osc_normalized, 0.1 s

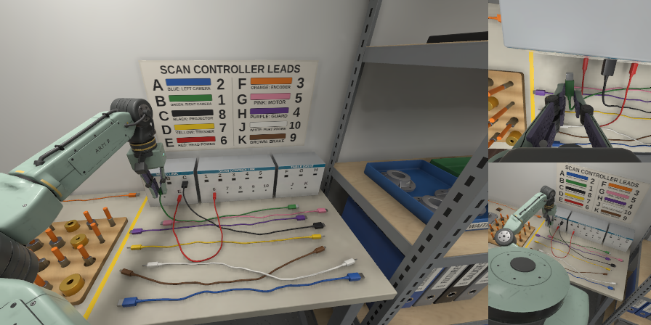R 755 201 120, 4 -4 -100, 8 -100 4, 14. Base. Camera 246 -10 490, 86 -10 -49, -11 -99 0

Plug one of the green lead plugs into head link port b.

[0.038, -0.017, -0.026, 0.004, 0.000, -0.015, 1.00, 0.000, 0.000, 0.000]
